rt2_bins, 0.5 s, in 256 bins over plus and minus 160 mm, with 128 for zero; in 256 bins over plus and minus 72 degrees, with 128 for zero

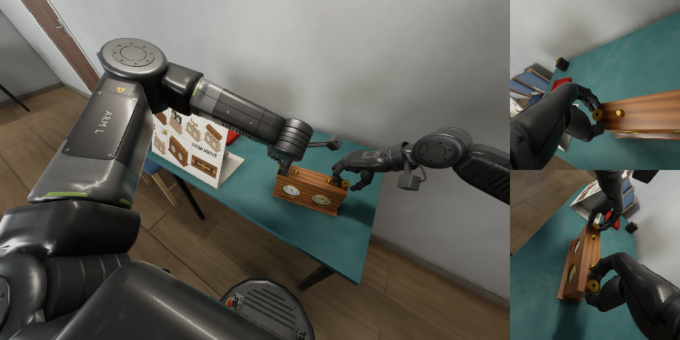R 479 -95 920, -1 0 -100, 32 95 0, 28, tips 15 25 124, 24 68 125, 6 69 125, -10 42 57, -22 41 52. L 478 101 921, 0 1 -100, -92 -39 0, 30, tips 15 -25 124, 24 -69 125, 6 -69 125, -10 -41 60, -22 -40 54. Base. Camera 100 30 1345, 59 27 -76, 39 -92 -3

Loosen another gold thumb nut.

0 128 128 128 128 128 52 173 128 128 128 127 129 128 128 129 128 128 128 132 128 128 132 128 129 128 128 128 52 174 128 128 128 127 128 128 128 128 128 128 128 130 128 129 130 128 128 128
